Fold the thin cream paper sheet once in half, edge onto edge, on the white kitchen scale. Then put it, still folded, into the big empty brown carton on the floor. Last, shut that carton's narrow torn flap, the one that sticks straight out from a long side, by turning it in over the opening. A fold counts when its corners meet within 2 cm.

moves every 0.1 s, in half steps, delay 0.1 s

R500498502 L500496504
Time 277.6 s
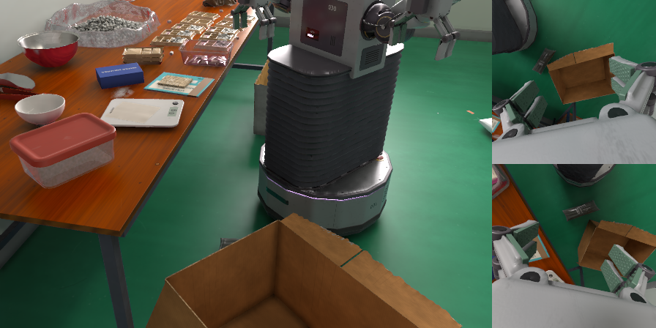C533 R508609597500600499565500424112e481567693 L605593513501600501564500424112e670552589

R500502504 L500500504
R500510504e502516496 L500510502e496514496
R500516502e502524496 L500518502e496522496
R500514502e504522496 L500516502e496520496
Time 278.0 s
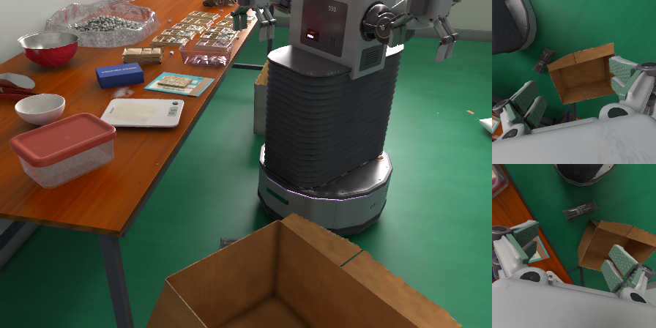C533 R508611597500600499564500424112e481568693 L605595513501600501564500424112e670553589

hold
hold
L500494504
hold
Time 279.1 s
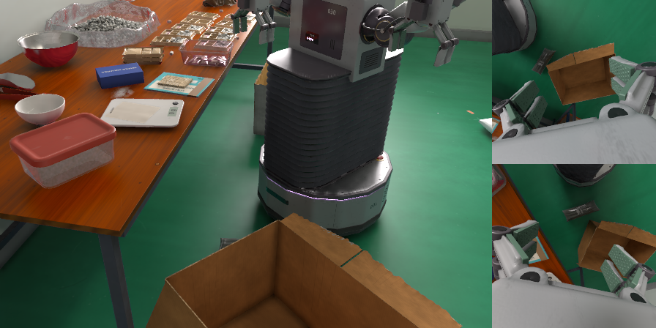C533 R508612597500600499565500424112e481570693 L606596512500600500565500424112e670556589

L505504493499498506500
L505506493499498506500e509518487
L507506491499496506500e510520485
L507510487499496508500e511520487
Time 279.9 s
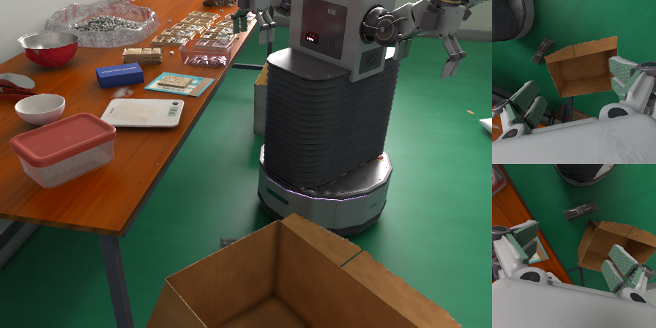C533 R508612597500600499565500424112e481570693 L608601507489599499568507427112e676563585

L504518481497496512500
L502522482500496514500
L500524480500494514500e514540480
L498524478500494514500e514544478
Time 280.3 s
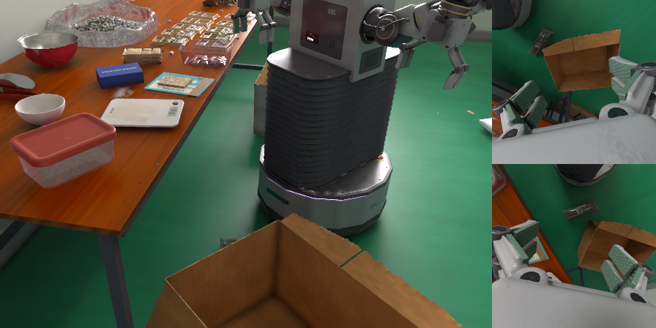C533 R508612597500600499565500424112e481570693 L609606502480598498570512429112e680570583

L494526479498494514500e512544479
L492528479498494516500e512546481
L486530479500494516500e510550479
L483530478500494516500e505552475
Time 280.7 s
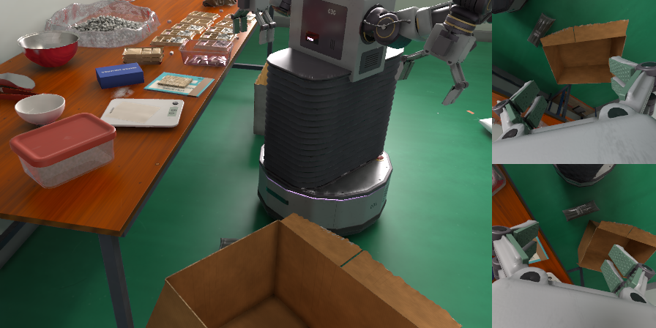C533 R508612597500600499565500424112e481570693 L607613497470595496571520432112e683579579

L477532478500494516500e503552475
L473532479498496518500e501554476
L467532480498496518500e499556476
L462530482500496518500e495560474
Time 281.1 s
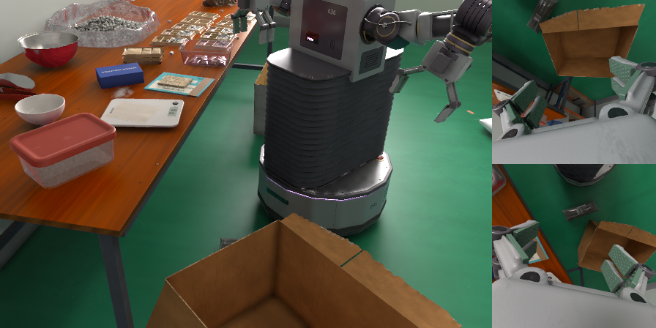C533 R508612597500600499565500424112e481570693 L602620492458591495571529435112e684590575

L456530485500496518500e491560473
L450528486500496518500e487560473
L444528486500498518500e481560472
L438524489500498520500e479560472
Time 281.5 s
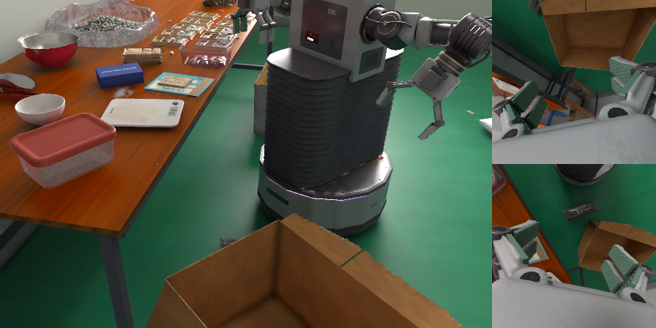C533 R508612597500600499565500424112e481570693 L593627488447585494568538437112e683602570

L433524492500498518500
L427516494498500518500
L423516495498500518500
L421512497498502518500e461552472
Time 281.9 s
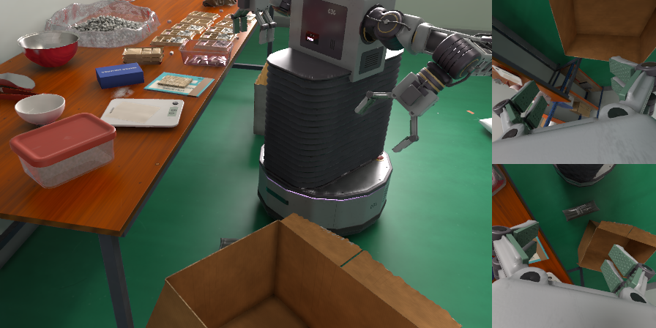C533 R508612597500600499565500424112e481570693 L579633485436577494563547438112e678614564

L417508499498504518500e455546473
L413502500496504517500e448540472
L412502502496504515500e445542474
L412500504493506511500e441534474
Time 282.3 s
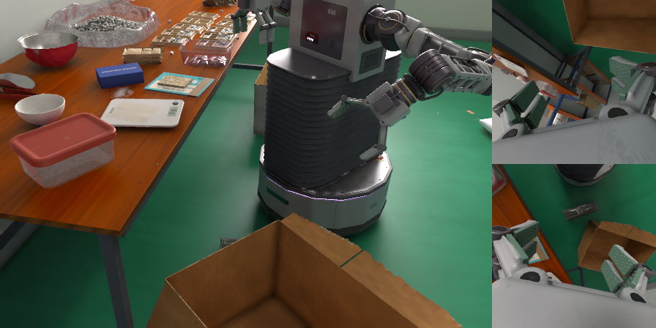C533 R508612597500600499565500424112e481570693 L561636484427568495555554436112e669623559

L414500506493508509500e441522476
L415500512493510509500e441518478
L413500516491512507500e444514482
L412500520491512505500e437510481
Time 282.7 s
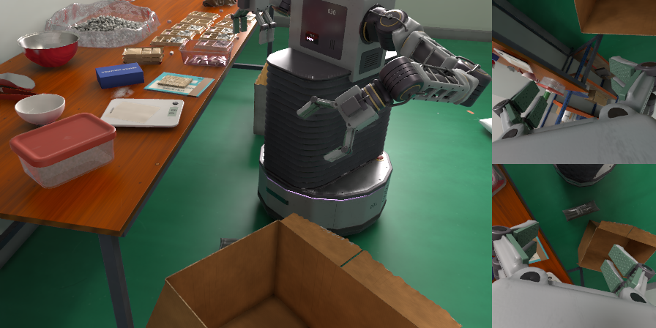C533 R508612597500600499565500424112e481570693 L542637485422562497547555431112e657629554

L406500527492512505500e433506481
L403500533492514503500e432500484
L400500539492514503500e430498486
L398498546492514503500e432494490
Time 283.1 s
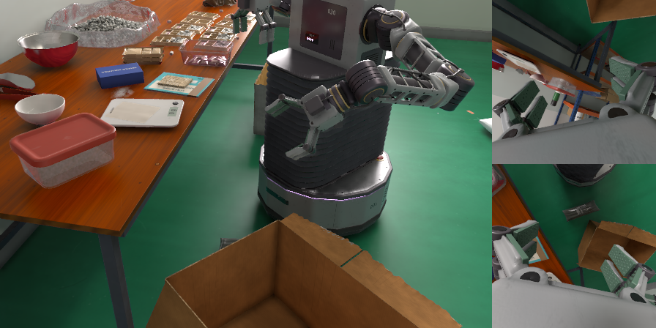C533 R508612597500600499565500424112e481570693 L522638490420560502538552423112e644630551

L397500554490516503500e433490492
L398496558490516501500e429486494
L400494560490514501500e429484496
L404492561488514501500e429482498
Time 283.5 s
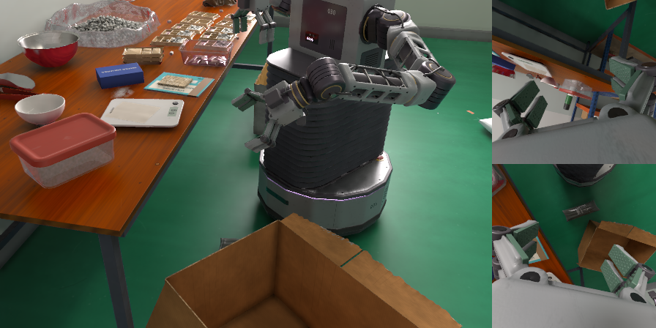C533 R508612597500600499565500424112e481570693 L500638501420559508527548417112e630627549

L410492562488514499500e432480502
L416488562488514499500e434472503
L420486561486512500500e436468505
L426484559484512500500e443470508
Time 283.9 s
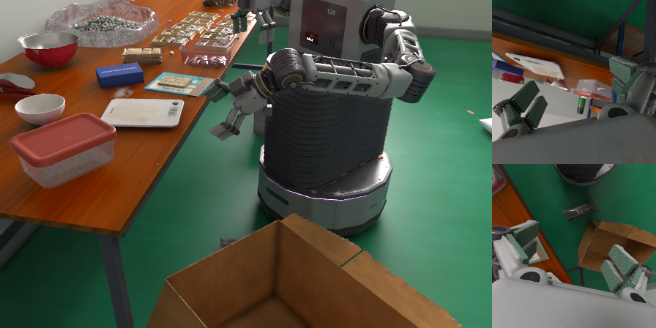C533 R508612597500600500565500424112e481570693 L481638513421560511518541410112e616622549

L434484556484512500500e441472509
Re502502496 L439486551486510498500e445472512
L443482549486510498500e449470516
L449484548484510500500e455472515
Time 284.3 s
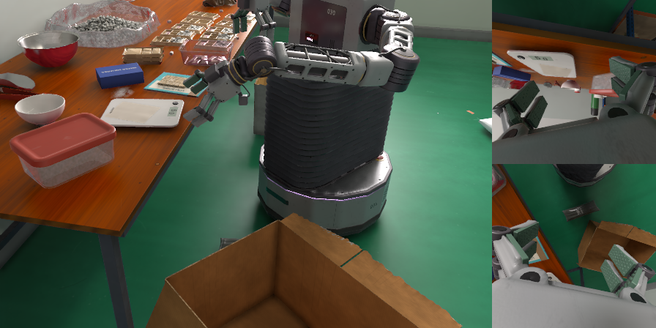C533 R508612597500600500565500424112e481570693 L466635525422562511510530405112e605615551

L455482543484508500500e457472515
L460484539484506498500e462472516
L462478535486506500500e460474517
L468486534486506500500e466476516
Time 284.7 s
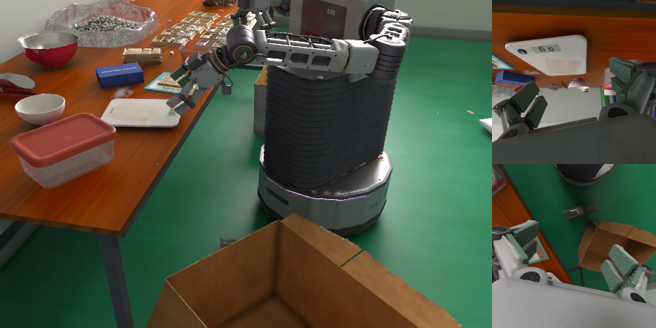C533 R508612597500600499565500424112e481570693 L456632533424564509505519402112e597609554

L471486529488506499500e468478516
L475484525488506499500e468482516
L476484523488504499500e470484516
L480486522488504499500e476484515
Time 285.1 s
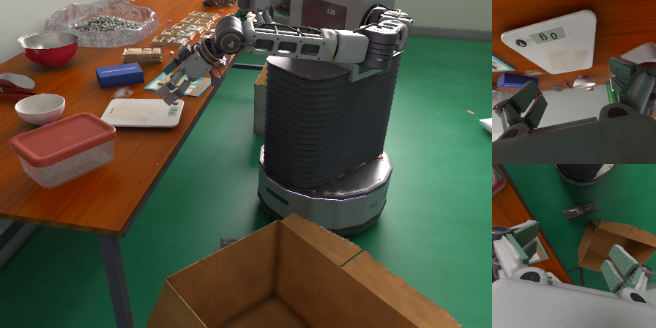C533 R508612597500600499565500424112e481570693 L449630539424565507500510401112e591603557

L484486518490502501500e479484512
L488488515492502501500e479488510
L489490513494502499500e485492512
L493490509496502500500e485496508
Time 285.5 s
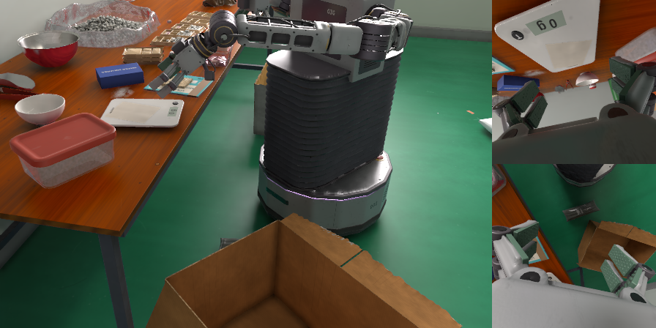C533 R508612597500600499565500424112e481570693 L445628543424565504498503400112e588600559

L495494509496502500500
hold
hold
L500496502
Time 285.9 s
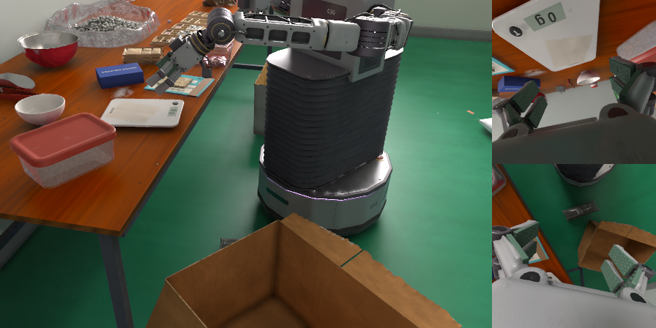C533 R508612597500600499565500424112e481570693 L444627544424565503496500400112e587598560

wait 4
L502496504
L503494506
hold
hold
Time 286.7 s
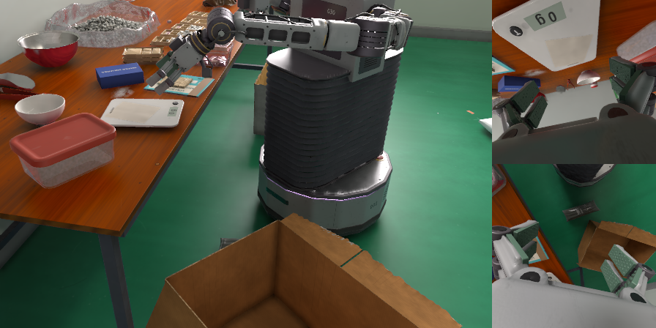C533 R508612597500600499565500424112e481570693 L444627544424565503496500400112e587598560

hold
R493498511498500502500 L498500502500500500496
R484498522494500505500 L494504503500500500485
R468498538491500509500 L488512501
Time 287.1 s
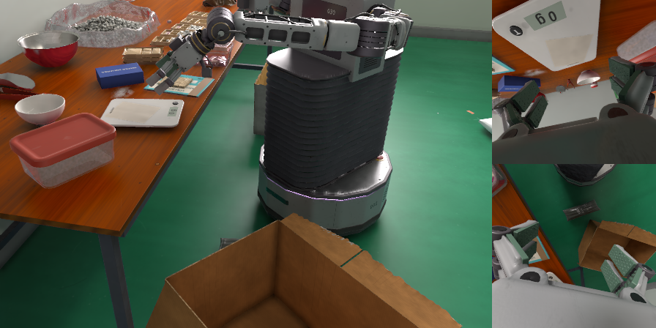C533 R507612598499600499565500424112e481570694 L444627544424565503496500400107e586598560

R455496551487500513500 L482518502500500500481
R443496567486500518500 L474526501
R436496576484500520500 L470530501498500500475
R440498571484500520500e471502596 L470534499
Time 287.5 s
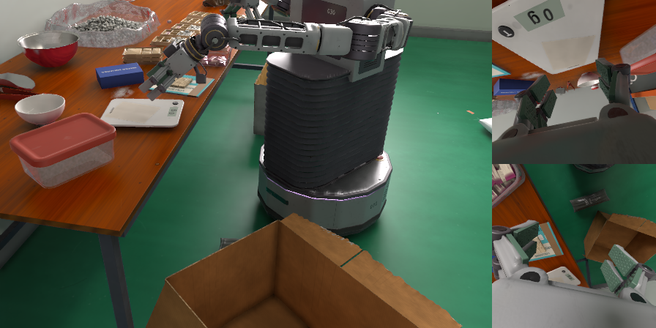C533 R497612609488599489565500424112e474569708 L439632544425566503496500400079e582601562

R450498560486500518500e481504581 L470532499500498500481
R465496542491500513500e488506556 L474528499
R479496527495500507500 L480522500500500500493
R491496513 L488514499
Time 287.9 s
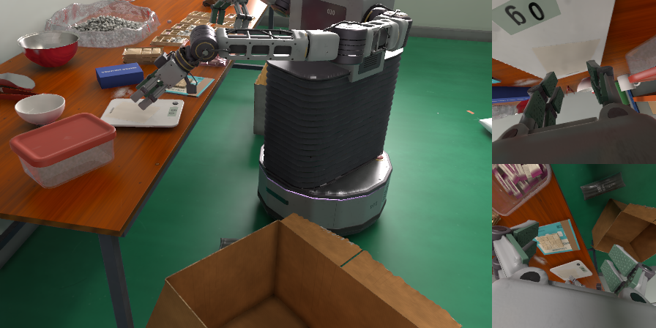C533 R487612620477595480565500424112e470570726 L433639543425566503497500400052e575605566

L494508501
L498502500
R502498500
L502496502
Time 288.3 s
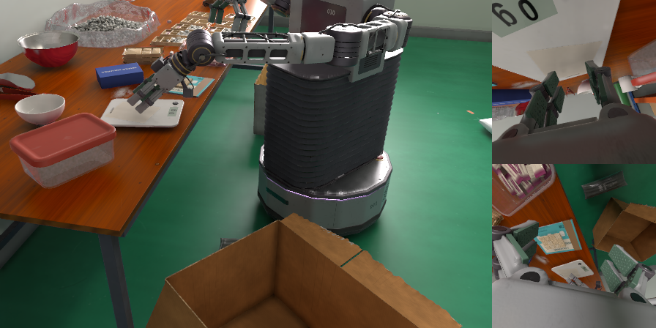C533 R487612621477595480565500424112e469570728 L431641543425566503496500400050e572607568

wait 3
R502496502
R502494502 L504496500
hold
hold
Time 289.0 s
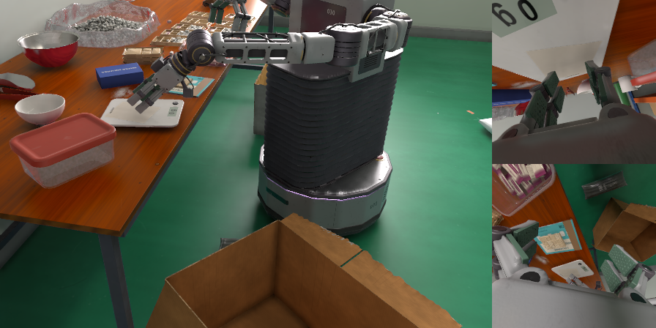C533 R487612621477595480565500424112e469570728 L431641543425566503497500400050e572607568

hold
L504500502
L504506502
L504514502
L504518502
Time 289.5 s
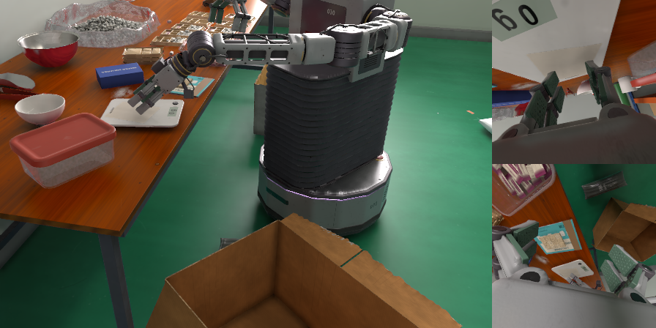C533 R487612621477595480565500424112e469570728 L431642543425566503497500400050e572608567

L504514502e500504504
L504508502
L504500502
hold
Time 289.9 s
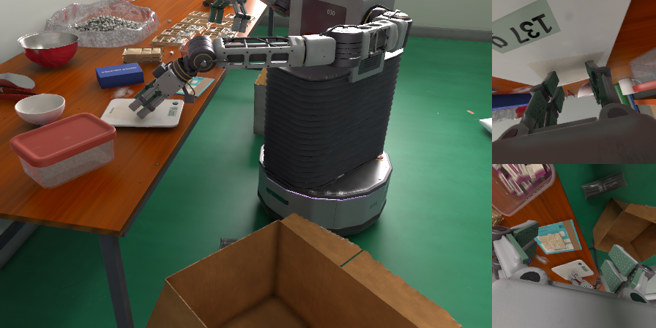C533 R487612621477595480565500424112e469570728 L432645543425566503497500400050e573608567

hold
L504500504498494500500
L507500507498488500500
L513500513500480500500
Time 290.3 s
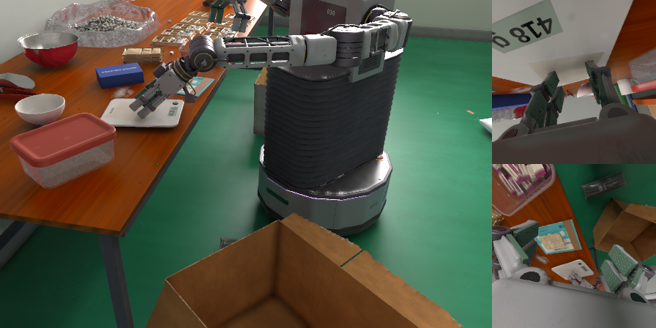C533 R487612621477595480565500424112e469570728 L432645543424566500500500400050e573608566

L516502516500474498500e514458498
L520502518500470498500e510446503
L520502518500468498500
L516502514500474500500
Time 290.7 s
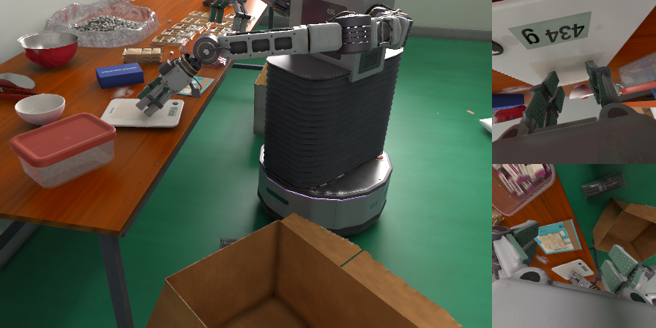C533 R487612621477595480565500424112e469570728 L435645546426566486519500402050e577599565

L511502511500482500500
L509496505500490498500
L504488504500496498500
L500482502
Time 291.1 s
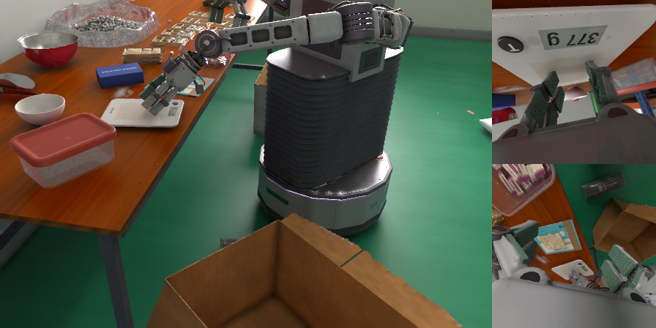C533 R487612621477595480565500424112e469570728 L437645547428566477530500405050e578592567

L498480500500502500515
L490484497500510500500
L477490493500518500529
L467496490500524500500
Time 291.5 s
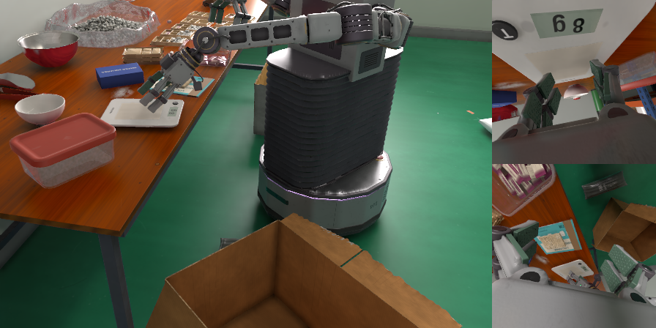C533 R487612621477595480565500424112e469570728 L435642547427566481525500403068e578593567

L462498488500528500513
L469500489500526502500
L477500493498518502500
L489498495498510502500
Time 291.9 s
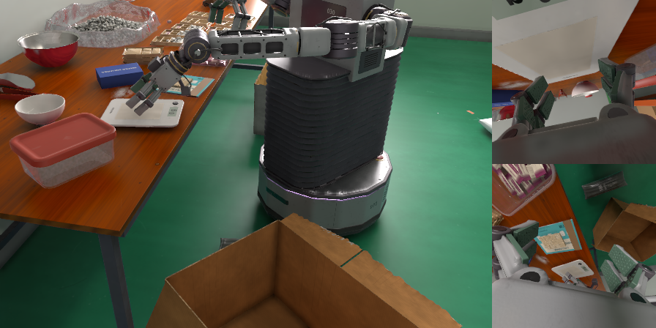C533 R486612621477595480565500424112e469570728 L427643544425566495507501400087e570603570

L498496500
hold
hold
hold
L500500502
